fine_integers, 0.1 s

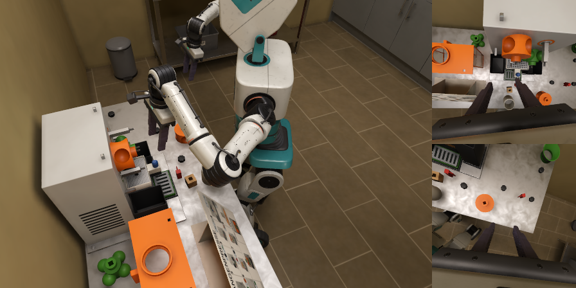R 385 -200 320, 21 -1 -98, 57 -81 13, 52. L 392 351 445, 20 3 -98, 61 -79 10, 64. Base. Camera 123 1002 1190, 7 -66 -75, -99 -10 0
38499,-19968,31985,29020,9448,3010,5159,39209,35135,44539,29213,10126,3156,6416,0,0,0

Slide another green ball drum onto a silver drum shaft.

38502,-19980,31981,29014,9445,3004,5158,40201,41259,45149,29389,10140,3418,6416,19,1,0
